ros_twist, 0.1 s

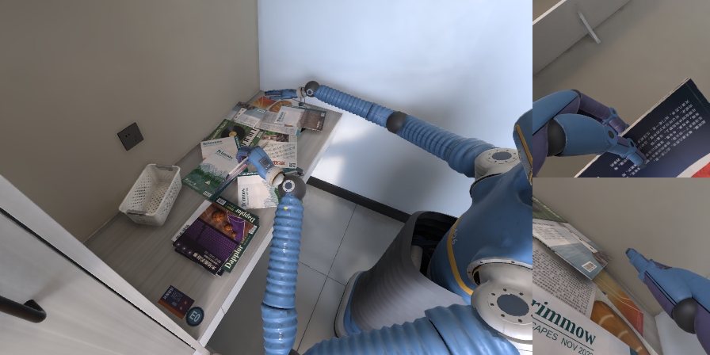R 1031 -602 795, 39 3 -92, 92 6 40, 31, tips 62 120 84, 27 161 111, 4 172 117, -18 160 116. L 829 82 1019, 80 -21 -56, -54 14 -83, 3, tips 18 -26 145, 22 -44 141, 9 -44 140, -11 -45 136. Camera 433 611 1643, 34 -58 -74, -87 -50 -1

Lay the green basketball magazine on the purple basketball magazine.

right_twist: {linear: {x: 0.000, y: 0.000, z: 0.000}, angular: {x: 0.00, y: 0.00, z: 0.00}}
right_gripper: {position: 0.031}
right_thumb: {thumb_x: 0.000, thumb_y: 0.000, thumb_z: 0.000}
right_index: {index_x: 0.000, index_y: 0.000, index_z: 0.000}
right_middle: {middle_x: 0.000, middle_y: 0.000, middle_z: 0.000}
right_ring: {ring_x: 0.000, ring_y: 0.000, ring_z: 0.000}
left_twist: {linear: {x: 0.049, y: 0.233, z: 0.001}, angular: {x: 0.00, y: 0.01, z: 0.09}}
left_gripper: {position: 0.000}
left_thumb: {thumb_x: 0.000, thumb_y: 0.000, thumb_z: 0.000}
left_index: {index_x: 0.000, index_y: 0.000, index_z: 0.000}
left_middle: {middle_x: 0.000, middle_y: 0.000, middle_z: 0.000}
left_ring: {ring_x: 0.000, ring_y: 0.000, ring_z: 0.000}
